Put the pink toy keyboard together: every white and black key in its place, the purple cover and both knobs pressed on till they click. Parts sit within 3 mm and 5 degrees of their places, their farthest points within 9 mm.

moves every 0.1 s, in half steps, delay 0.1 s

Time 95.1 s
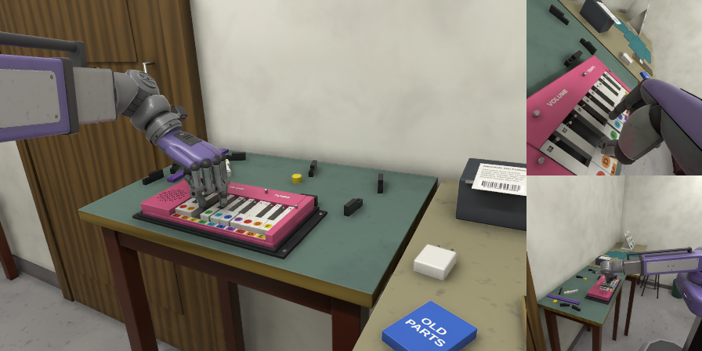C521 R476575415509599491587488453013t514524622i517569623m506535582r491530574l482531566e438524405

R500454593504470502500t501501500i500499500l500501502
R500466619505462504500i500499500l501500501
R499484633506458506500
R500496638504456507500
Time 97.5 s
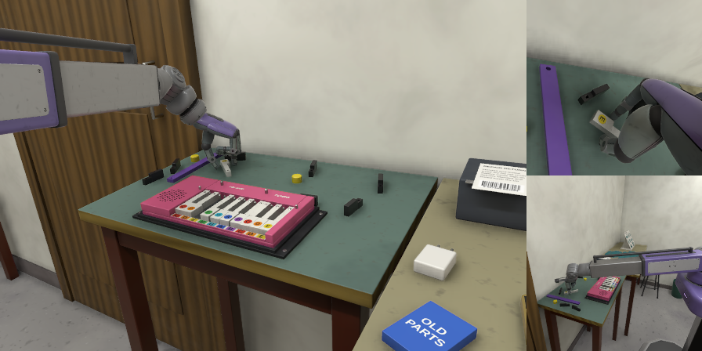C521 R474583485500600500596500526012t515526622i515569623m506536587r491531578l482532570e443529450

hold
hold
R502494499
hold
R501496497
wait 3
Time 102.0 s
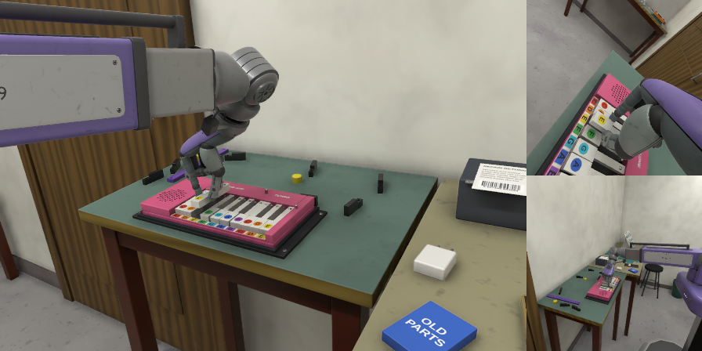C521 R473572416501600500416501555001t515533622i516564622m507534578r492529570l483531563e481518385

hold
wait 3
R500500500
R500502500
hold
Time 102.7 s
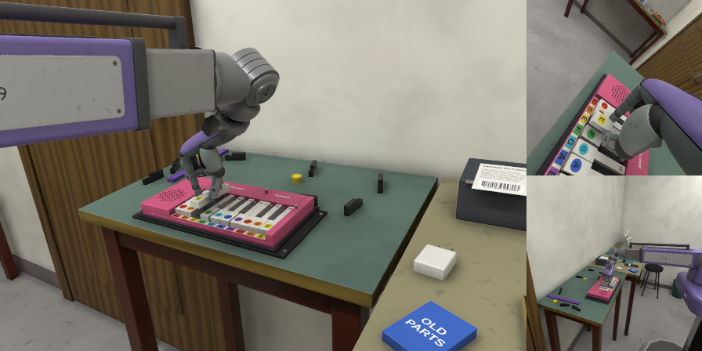C521 R473572416501600500416501554001t515533622i516564622m507534578r492529570l483531563e481518385

hold
hold
R498500501497500502500
R498502501495500503500
R498504501496500505500
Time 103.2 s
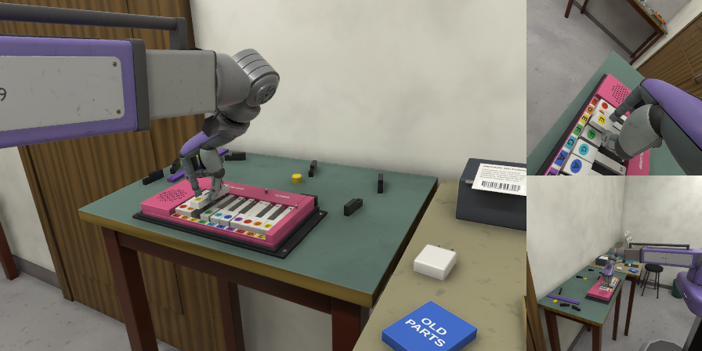C521 R472572416500600498416501554001t515533622i516564622m507534578r492529570l483531563e481519386

R498504501
R498504501
R501504502
R500506500
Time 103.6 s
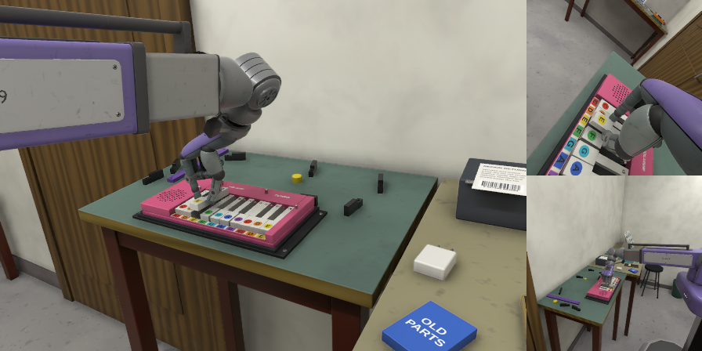C521 R472574417498600497416500554001t515533622i516564622m507534578r492529570l483531563e482520387

R500506500
R500504500
R502504499
hold
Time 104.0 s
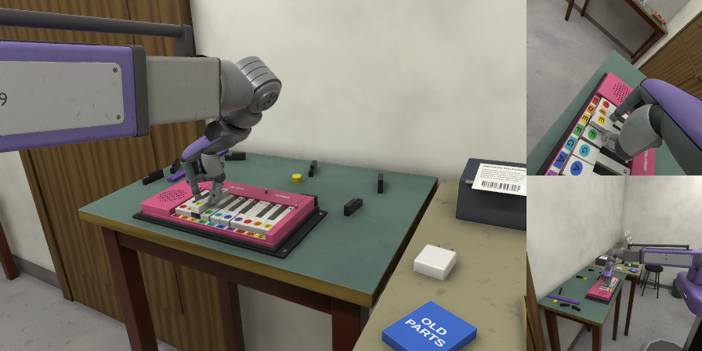C521 R472575417498600497416500554001t515533622i516564622m507534578r492529570l483531563e482521387

hold
hold
Rt499496500i500501500
hold
Rt500495501i500501500
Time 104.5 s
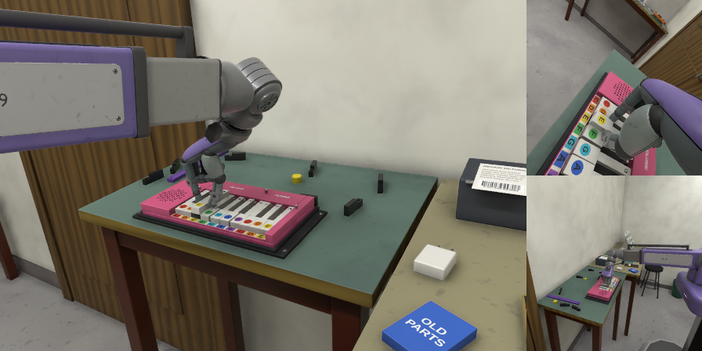C521 R472575417498600497416500554002t515532622i515564622m507534578r492529570l483531563e482522387

Rt500495500i500501500
Rt499495500
Rt499496500i501501500
Rt499496500
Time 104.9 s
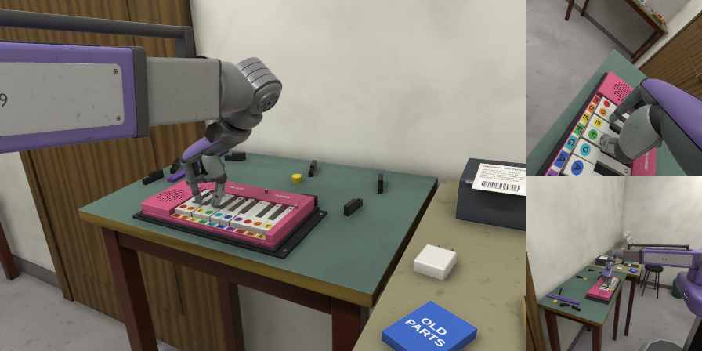C521 R472575417498600497416500554008t514526622i516565622m507534578r492529570l483531563e482522387

Rt499498500
Ri500502500
Ri501502500
hold
Ri501500500
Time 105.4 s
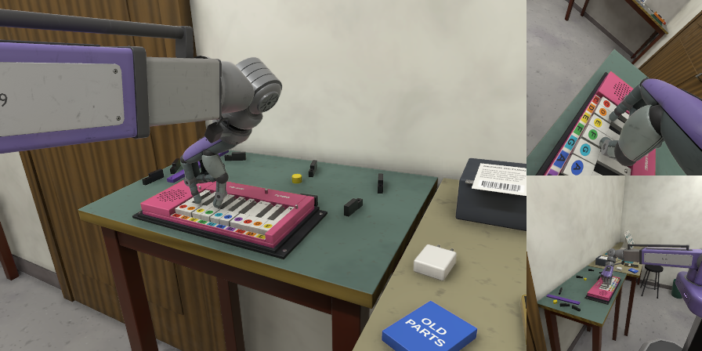C521 R472575417498600497416500554012t513523622i517566622m507534578r492529570l483531563e482522387

Ri501499500
R503492501499504498500t502504500i497504501m500502509r499502507l499502508
R510482501499510498500t502506500i497503501
R527470504498526497500i498501500
R550458508497546495500t501502500i500497500
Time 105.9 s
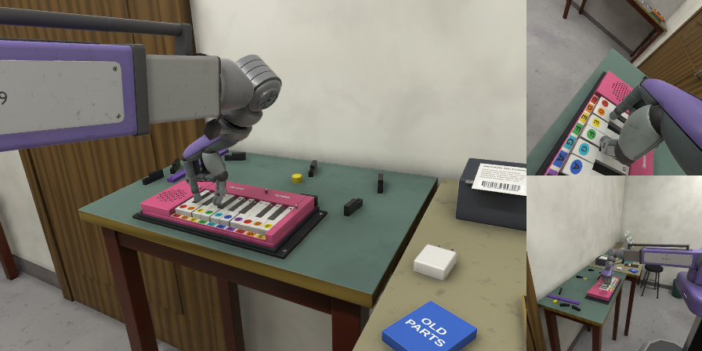C521 R473574417499600497418501557011t514526622i516570623m507535584r491531576l482532568e482520387

R572460513495566492500t501504499i501493499m500500499r500499499l501500500
R586476516492576491500t500501500i499500500m500500501r501500500l501500501
R589492517490580492500i500499500
R592498518488580493500t500502500i500499500m500500499r500500499l501500500
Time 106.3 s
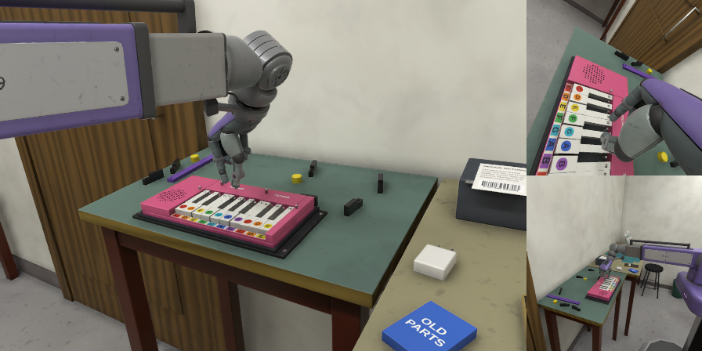C521 R486567420501600492447507585005t515530621i516565623m507536586r491531578l482532569e486513384

R592500518488582493500t500500501i500499500m500501500r499500500l500500501
R593506519488582493500t500502500i500498500
R589518517488580496500t500499500i499500500
R583532516489574498500i500501500
